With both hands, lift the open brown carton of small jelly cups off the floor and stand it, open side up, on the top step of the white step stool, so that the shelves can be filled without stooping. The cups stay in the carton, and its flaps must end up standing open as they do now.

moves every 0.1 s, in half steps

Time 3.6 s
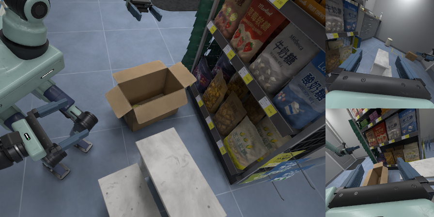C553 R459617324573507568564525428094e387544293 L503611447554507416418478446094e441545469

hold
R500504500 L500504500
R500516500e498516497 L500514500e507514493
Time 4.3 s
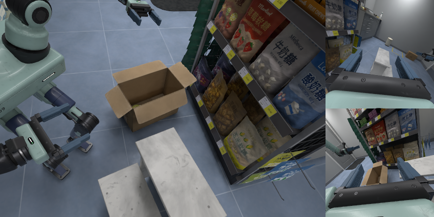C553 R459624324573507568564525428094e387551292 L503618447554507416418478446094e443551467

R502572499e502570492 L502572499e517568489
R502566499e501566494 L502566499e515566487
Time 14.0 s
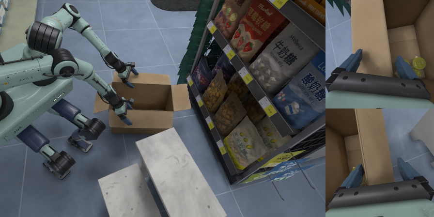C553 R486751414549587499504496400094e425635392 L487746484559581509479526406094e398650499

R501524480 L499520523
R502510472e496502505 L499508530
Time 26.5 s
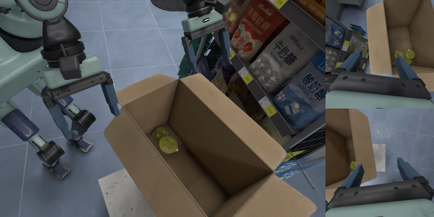C553 R477593304527587460421497439094e390522313 L548590359541581458411526463094e460535423

done
